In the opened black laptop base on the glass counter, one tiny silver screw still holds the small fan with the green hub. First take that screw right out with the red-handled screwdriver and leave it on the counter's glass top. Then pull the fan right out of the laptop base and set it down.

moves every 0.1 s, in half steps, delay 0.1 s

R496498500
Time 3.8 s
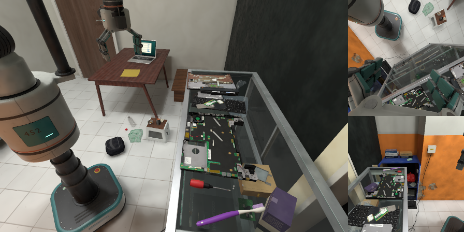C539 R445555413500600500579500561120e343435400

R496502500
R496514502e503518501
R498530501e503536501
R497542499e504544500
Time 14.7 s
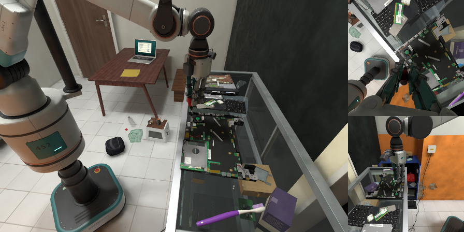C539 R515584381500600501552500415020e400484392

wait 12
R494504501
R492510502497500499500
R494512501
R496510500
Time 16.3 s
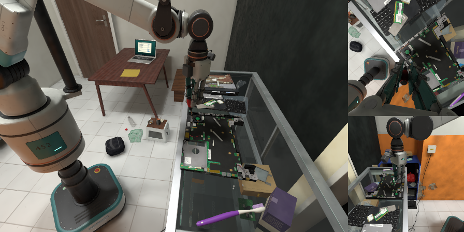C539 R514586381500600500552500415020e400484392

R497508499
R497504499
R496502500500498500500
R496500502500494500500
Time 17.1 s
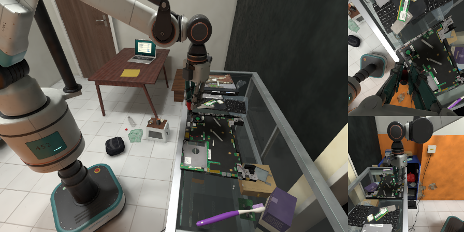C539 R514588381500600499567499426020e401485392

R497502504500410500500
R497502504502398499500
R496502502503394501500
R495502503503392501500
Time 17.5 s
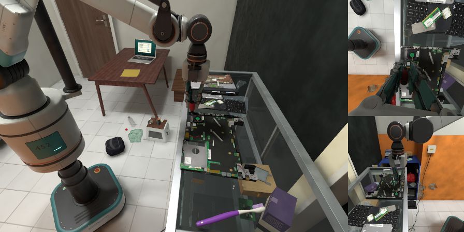C539 R514588381501600499599499487020e401485392

R495502503501392502500
R494502501501392502500
R494502501501392502500
R496502500501392502500
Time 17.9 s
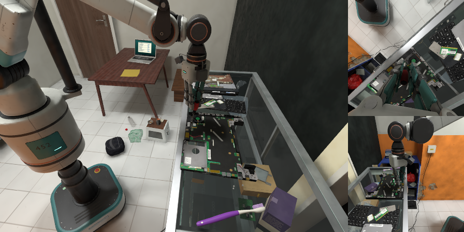C539 R514588381501600500577499564020e401484392

R496502500501392502500
R496502500501392502500
R496502500499392503500
R496502500499392503500
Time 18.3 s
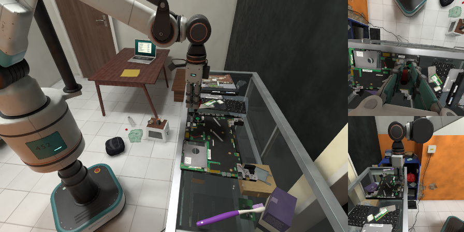C539 R514588381501600501516499599020e401484392

R496502500499392503500
R496502497499392503500
R496502497499392503500
R496502497498392501500
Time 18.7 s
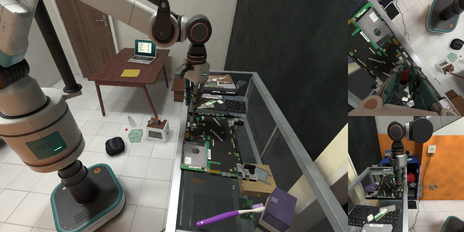C539 R514588381500600501439500579020e401485392

R497502499498392501500
R497502499498392501500
R499502498500392500500
R499502498499394498500
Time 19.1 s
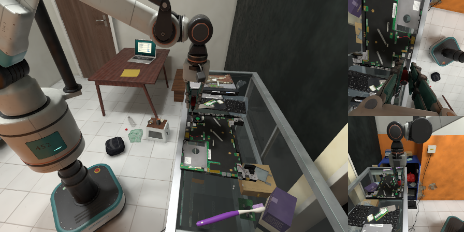C539 R514588381499600501400499499020e402485391

R500502500499406498500
R498502501497418499500
R498502501499436498500
R498502501499456498500
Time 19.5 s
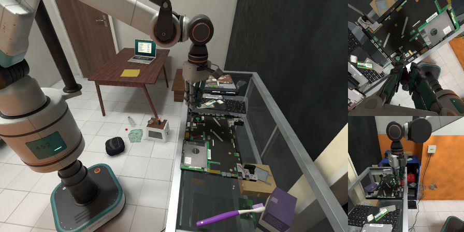C539 R514588381499600500419499441020e402486392

R499502498499476498500
hold
hold
R498502501
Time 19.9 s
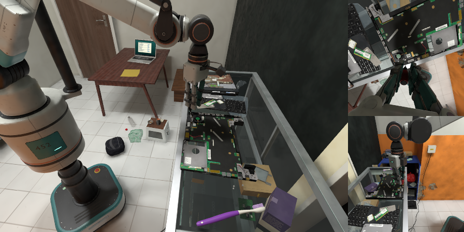C539 R514588381499600500433499426020e402486392

hold
R498496501
R496490502
R494486501500502500500
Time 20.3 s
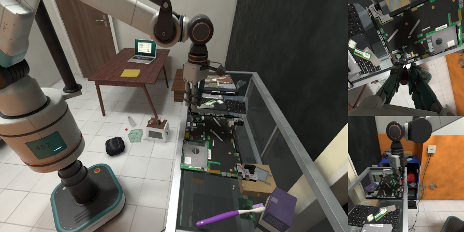C539 R515588381499600500433499426020e401485392

R494484501500508500500
R496488500499522498500
R498492501499540498500
R498496501500566500500
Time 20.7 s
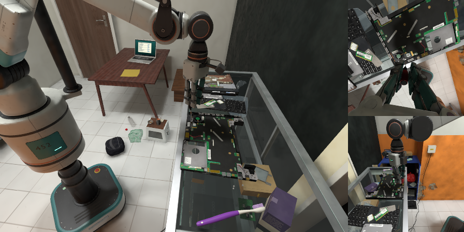C539 R514586381500600499427499432020e401484392

R496496500502590499500
R496496500502602499500
R496496500500608500500
R498496501500610500500
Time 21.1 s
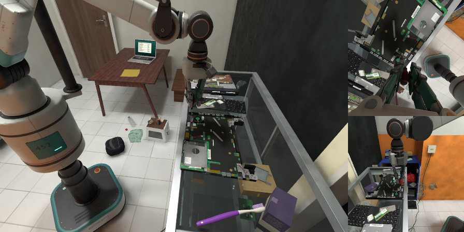C539 R514586381500600500401500488020e400484392

R498496501500610500500
R496498502500610500500
R496498502500610500500
R496496502500612500500
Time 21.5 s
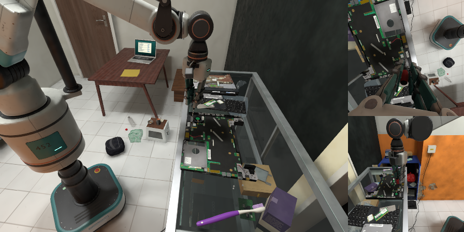C539 R514586381500600501433499574020e401484392

R497496499500612500500
R497496499500612500500
R496496500499610498500
R496496502499610498500
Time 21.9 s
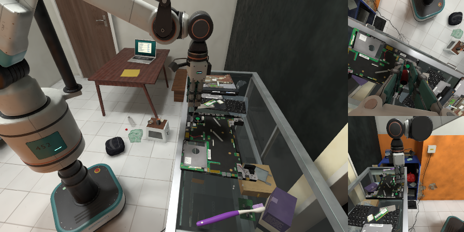C539 R514586381500600501502499600020e401484392

R496496502500612500500
R497496499500612500500
R497496499500610500500
R498496501500610500500
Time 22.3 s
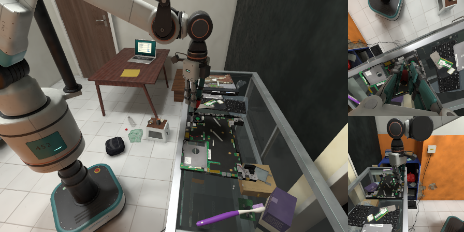C539 R514586381500600500577500564020e400484392

R496496502499612498500
R496496500499612498500
R496496500501610497500
R497498499502606499500
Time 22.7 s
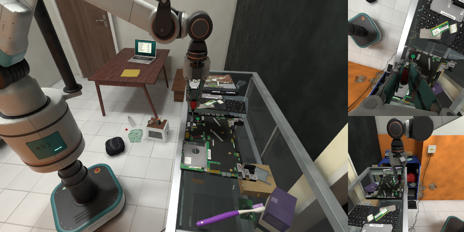C539 R514586381500600500597500474020e400484392

R497498499500598500500
R498496501500578500500
R496496502500556500500
R496496500500530500500
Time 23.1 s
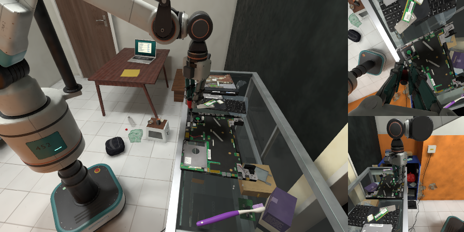C539 R514586381500600500564500423020e400484392

hold
hold
R498496501499500498500
hold
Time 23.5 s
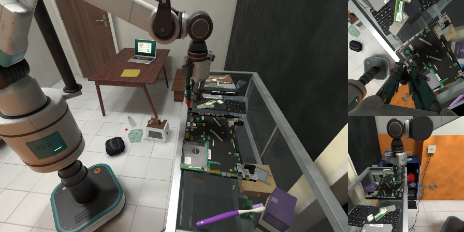C539 R514586381500600500553500415020e400484392

R496496502500500500500
hold
R496502500
R496506500
R496506500
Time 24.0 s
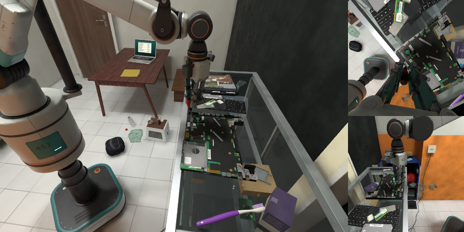C539 R514587381500600500552500415020e400484392

R496504500
R496502500500498500500
R497500499500494500500
R498500501500484500500
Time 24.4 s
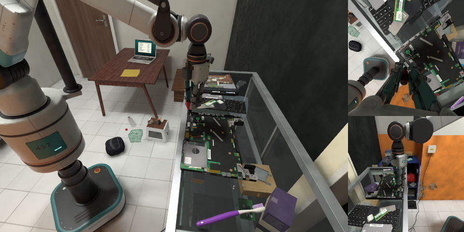C539 R514589381500600500554500416020e401485392

R498500501500470500500
R499500503500448500500
R497500504500428500500
R497500504500410500500
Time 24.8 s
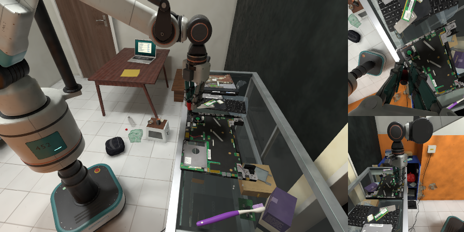C539 R514589381500600500577500436020e401485392

R496500502502398499500
R496500502502394499500
R496500502503392501500
R495500503501392502500
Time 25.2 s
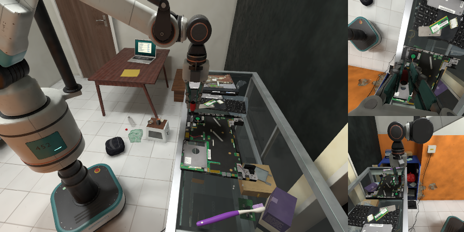C539 R514589381501600499600499496020e401484392

R495500503501392502500
R495500503501392502500
R495500503501392502500
R494500501502392504500
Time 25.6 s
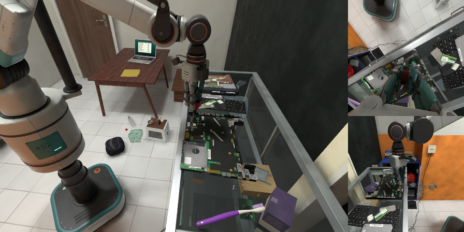C539 R514589381501600499571500571020e401484392

R496500500502392504500
R496500500501392502500
R496500500501392502500
R496500500501392502500
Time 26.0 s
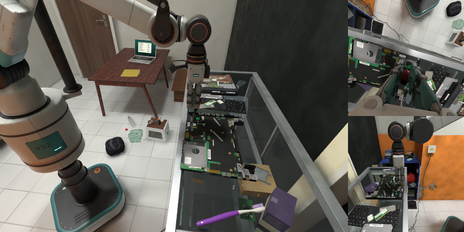C539 R514589381501600500486500599020e401484392

R496500500499392503500
R496500500499392503500
R496500500499392503500
R496500500499392503500
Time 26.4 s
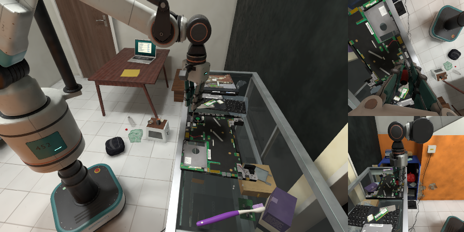C539 R514589381501600500418500557020e401484392

R497500499499392503500
R497500499499392503500
R497500499499394503500
R496500500499406503500
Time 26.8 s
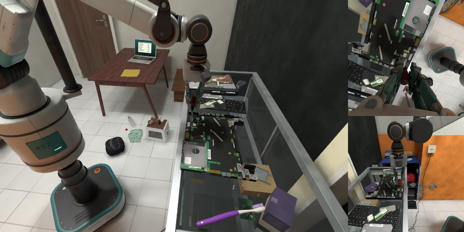C539 R514589381500600500401500489020e401485392

R496500500498420501500
R496500500498436501500
R496500500499454503500
R497500499499476503500
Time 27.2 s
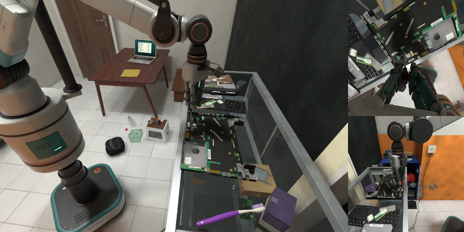C539 R514588381500600500428500430020e401485392

hold
R496500500
hold
hold
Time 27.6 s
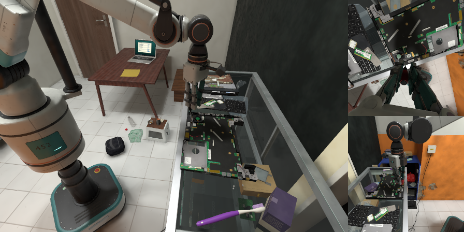C539 R514588381500600500433500426020e402485392

R496496500
R494490501
R494486501500502500500
R495484503500508500500
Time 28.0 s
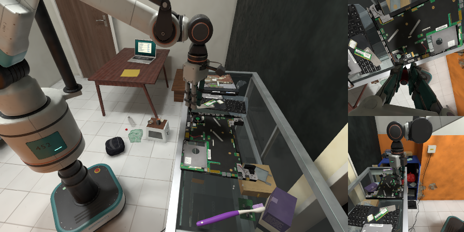C539 R514588381499600500433499426020e401484392

R496488502500522500500
R498494501499540498500
R498496501499566498500
R496496502500588500500
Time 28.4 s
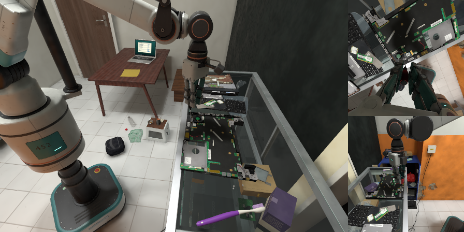C539 R514586381500600500417500444020e400484392

R496496500500602500500
R497496499500608500500
R497496499500610500500
R498496501500612500500
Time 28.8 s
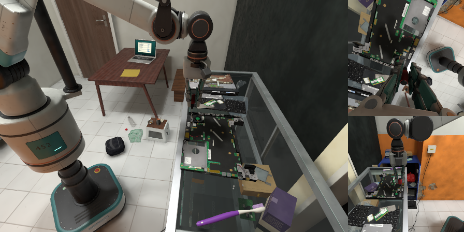C539 R514586381499600500402499520020e401484392

R498496501499612498500
R496496500499610498500
R496496500500610500500
R497498499500612500500
